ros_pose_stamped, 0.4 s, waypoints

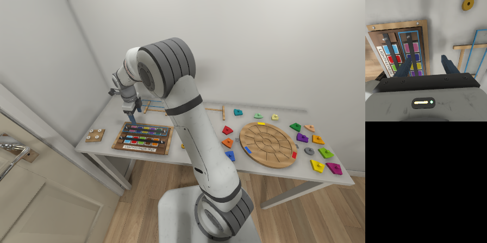R 543 307 904, 1 0 -100, 96 -27 1, 79. Base. Camera -1 138 1444, 65 -10 -75, -15 -99 0
pose: {position: {x: 0.5426, y: 0.3071, z: 0.9037}, orientation: {x: 0.797, y: 0.604, z: 0.004, w: 0.001}}
gripper: {position: 0.0789}
base: {forward: 0.0000, left: 0.0000, turn_left: 0.000}

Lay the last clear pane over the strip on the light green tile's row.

pose: {position: {x: 0.6994, y: 0.2680, z: 0.8880}, orientation: {x: 0.797, y: 0.604, z: 0.003, w: 0.001}}
gripper: {position: 0.0912}
base: {forward: -0.0001, left: 0.0000, turn_left: 0.000}
